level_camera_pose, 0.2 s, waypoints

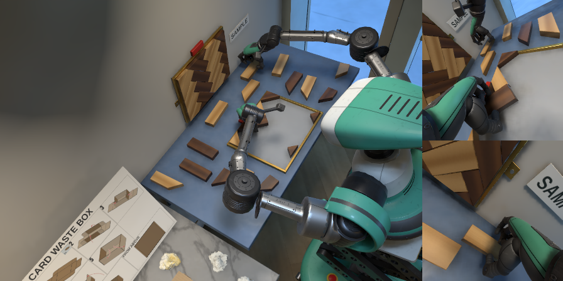R 15 1162 1215, 0 100 1, -83 -1 56, 30, tips 16 16 107, 16 78 108, 6 44 74, -10 40 66, -21 40 59. L 1 1169 903, 1 100 2, 18 2 -98, 23, tips 17 -21 107, 17 -72 108, 6 -45 63, -10 -43 56, -22 -42 51. Base. Camera 1990, -12 81 58, 99 14 0
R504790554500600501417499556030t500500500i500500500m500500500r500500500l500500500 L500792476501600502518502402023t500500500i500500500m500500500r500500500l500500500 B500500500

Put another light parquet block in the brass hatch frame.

R503792554500600501417500556031t501499501i500501500l500500499 L500792476501600502518502402008t500496499i501505498l501501501
